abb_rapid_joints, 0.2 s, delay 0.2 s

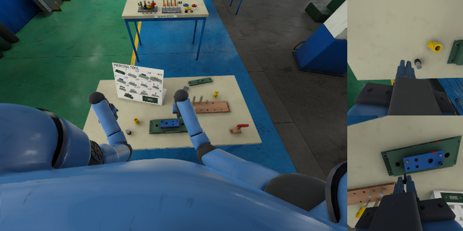R joints -32 20 89 0 -109 -160, 482 33 149, 0 0 -100, -21 98 0, 11. L joints 40 11 102 0 -112 -41, 395 479 145, 0 0 -100, -2 -100 0, 5. Torso joints 828. Base. Camera 94 11 875, 46 8 -88, 16 -99 0
T_ROB_R: MoveAbsJ [-31.8,20.2,88.7,-0.3,-108.7,-160.4], vmax, fine, tool0;
T_ROB_R: g_MoveTo 11.5;
T_ROB_L: MoveAbsJ [39.9,10.6,101.7,-0.1,-112.3,-40.8], vmax, fine, tool0;
T_ROB_L: g_MoveTo 5.1;
Set_torso [828.2];
Set_base [0.0,0.0,0.0];

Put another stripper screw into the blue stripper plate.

T_ROB_R: MoveAbsJ [-33.4,20.7,87.1,0.0,-107.6,-167.4], vmax, fine, tool0;
T_ROB_R: g_MoveTo 5.7;
T_ROB_L: g_MoveTo 7.5;
Set_base [0.1,-0.2,0.0];
